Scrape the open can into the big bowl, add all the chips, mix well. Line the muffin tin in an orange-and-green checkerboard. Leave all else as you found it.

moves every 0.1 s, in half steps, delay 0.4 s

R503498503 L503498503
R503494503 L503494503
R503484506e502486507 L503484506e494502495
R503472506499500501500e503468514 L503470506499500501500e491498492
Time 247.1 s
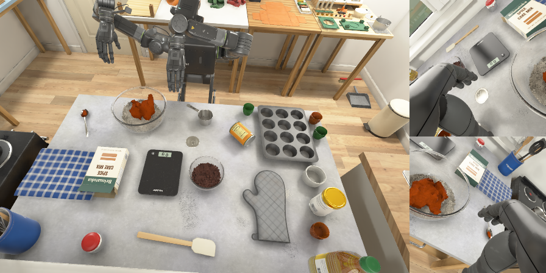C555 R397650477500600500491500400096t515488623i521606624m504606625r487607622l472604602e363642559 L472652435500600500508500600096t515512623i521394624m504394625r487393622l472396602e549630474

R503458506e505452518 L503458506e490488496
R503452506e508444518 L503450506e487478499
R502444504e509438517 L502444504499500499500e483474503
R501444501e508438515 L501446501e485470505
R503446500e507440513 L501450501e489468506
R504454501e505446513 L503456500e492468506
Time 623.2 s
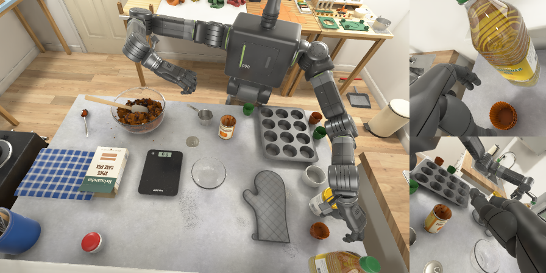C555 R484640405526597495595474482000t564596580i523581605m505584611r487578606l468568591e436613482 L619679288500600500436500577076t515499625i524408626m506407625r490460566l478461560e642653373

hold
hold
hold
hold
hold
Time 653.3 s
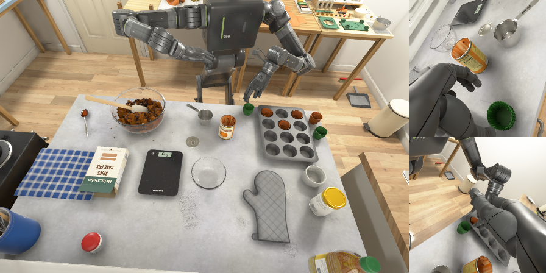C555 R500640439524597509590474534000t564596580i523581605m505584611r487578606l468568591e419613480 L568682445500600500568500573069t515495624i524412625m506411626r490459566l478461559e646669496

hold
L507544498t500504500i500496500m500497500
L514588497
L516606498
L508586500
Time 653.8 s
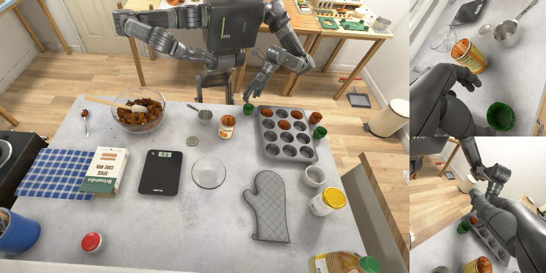C555 R500640439524597509590474534000t564596580i523581605m505584611r487578606l468568591e419613480 L568682445500600500568500573069t515495624i524412625m506411626r490459566l478461559e646669496

L504568501
L500554503
L501532501
L501512501
hold
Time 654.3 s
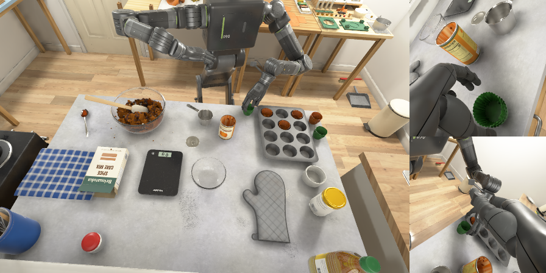C555 R501640439524597509590474534000t564596580i523581605m505584611r487578606l468568591e419613480 L570701444500600500568500573076t515499625i524408625m506408626r490459566l478461559e647677506

hold
hold
hold
L503498503
hold
hold
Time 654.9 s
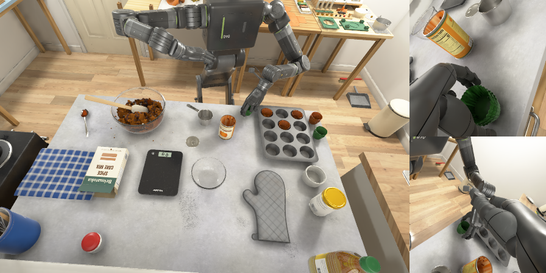C555 R500640439524597509590474534000t564596580i523581605m505584611r487578606l468568591e419613480 L570707444500600500568500573076t515499625i524408625m506408626r490459566l478461559e647678508

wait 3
Lt500497500i500504500m500504500
Lt500491500i500509500m500509500
Lt500489500i500512500m500512500
Lt500489500i500511500m500510500
Lt500497500i500505500
Lt500501500i500501500m500501500
Lt500496500i500502500m500502499r500500499l501499499
Lt500494500m500501499r500500497l501499497
Lt500493499m500502499
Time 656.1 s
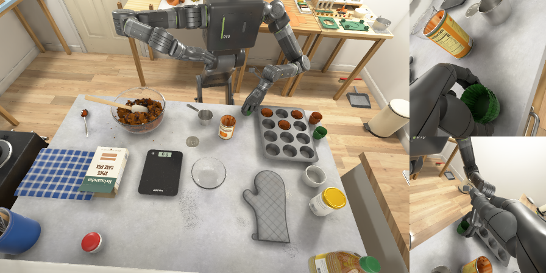C555 R500640439524597509590474534000t564596580i523581605m505584611r487578606l468568591e419613480 L570707444500600500568500573054t515489625i524420626m506421626r490459566l478461559e647678508

Li500503500m500503500r500500497l500500498
Li499504500m500504500r500500497l500500498
Lt501495500l500499498
Lr500499497
hold
hold
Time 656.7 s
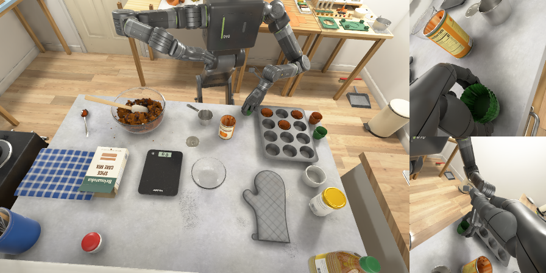C555 R500640439524597509590474534000t564596580i523581605m505584611r487578606l468568591e419613480 L570707444500600500568500573052t515488624i524420626m506421625r490459562l479460556e647678508

L503484503
L503464503
L507436496500496500500
L512418490500490500500
L529428472500474500500
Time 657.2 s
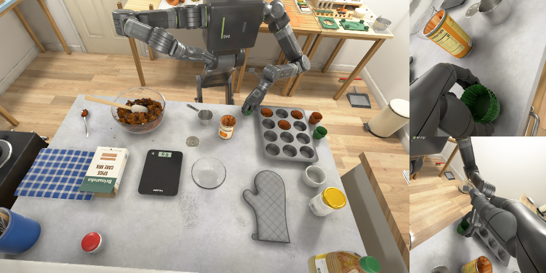C555 R500640439524597509590474534000t564596580i523581605m505584611r487578606l468568591e419613480 L570707444500600500568500573052t515488624i523421626m506422626r490459559l478459554e647678508

L547452453500456500500
L561478442500442500500
L565484437500438500500
L565488437500440500500t499494499i500503499m500502499l500500499
L562488437500442500500
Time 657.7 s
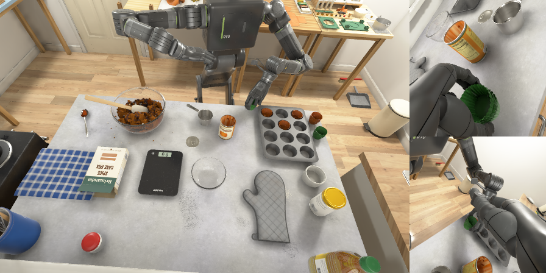C555 R500640439524597509590474534000t564596580i523581605m505584611r487578606l468568591e419613480 L573692441500600500559500581052t515488624i523421626m506422626r490459559l478459554e647673502

L563488439499440499500
L562488440499440499500
L563488439499440499500
L562488437499440499500
L560486439499440499500
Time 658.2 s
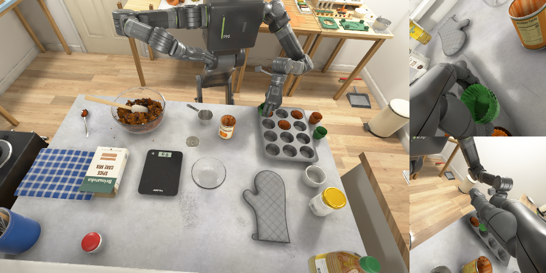C555 R500640439524597509590474534000t564596580i523581605m505584611r487578606l468568591e419613480 L589689425499600501512499599052t514488624i524421625m506421625r490459559l478459554e645671497

L563486439500440500500e472474457
L563486439500440500500e470468456
L562488440499442499500
L541490459499460499500t501494500
L521496484499482499500
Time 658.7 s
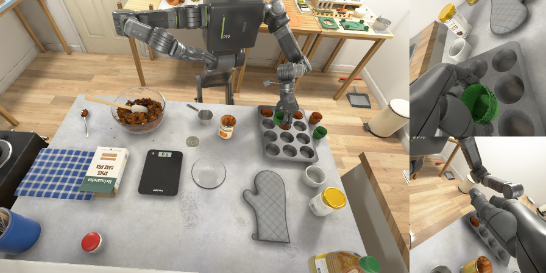C555 R500640439524597509590474534000t564596580i523581605m505584611r487578606l468568591e419613480 L604686409500600500461500592052t514488624i524421625m506421625r490459559l478459553e638668489

hold
L502498504
hold
L501498501500500500500
L502518504
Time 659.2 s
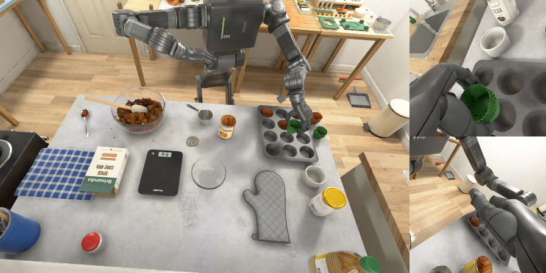C555 R500640439524597509590474534000t564596580i523581605m505584611r487578606l468568591e419613480 L614684398500600500433500574052t515488624i524421625m506421625r490459559l478459553e633663482

L503548506500502500500
L502570507
L502572504
L500562503
L500550503
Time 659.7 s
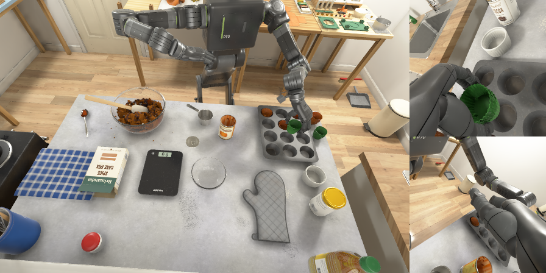C555 R500640439524597509590474534000t564596580i523581605m505584611r487578606l468568591e419613480 L614687398500600500433500574052t515488624i524421625m506421625r490459559l478459553e633665484

L501532501
hold
hold
hold
hold
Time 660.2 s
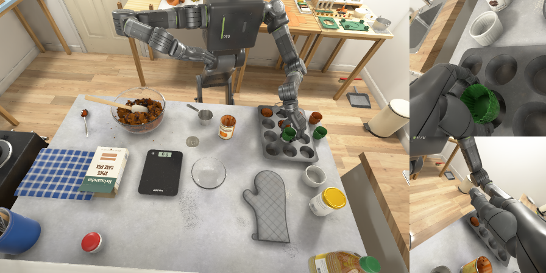C555 R500640439524597509590474534000t564596580i523581605m505584611r487578606l468568591e419613480 L614702399500600500433500575052t515488624i524421625m506421625r490459559l478459553e632671487

Lt500497500i500501500m500501500
Lt500501500i500499500m500499500
hold
Lt500502500i500498500m500498500
Lt500502500i500498500m500498500
Lt500503500i500497500m500496500
Lt500506500i500493500m500492500r500500502l500500502
Lt500505500r500502503
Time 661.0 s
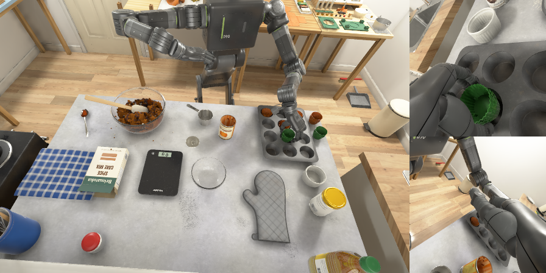C555 R500640439524597509590474534000t564596580i523581605m505584611r487578606l468568591e419613480 L614703399500600500433500575055t515489624i524420625m506420625r490459559l478459553e632671487

Lt500503500m500493500r500502504
Ll500500502
Lm500497500r500500502
Lr500500502
Ll500500502
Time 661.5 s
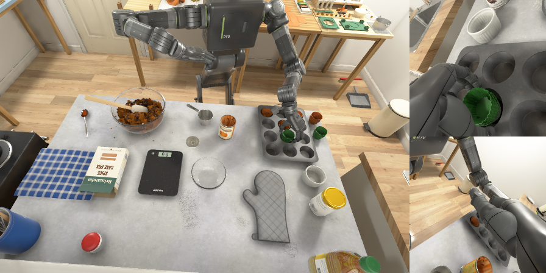C555 R500640439524597509590474534000t564596580i523581605m505584611r487578606l468568591e419613480 L614703399500600500433500575068t514495624i524412625m506413625r490460561l478460555e632671487

Lr500500502
L502492504l501501502
L502482504m501500501r500499501
L501478501m500501500l501501501
Lm500502500
hold
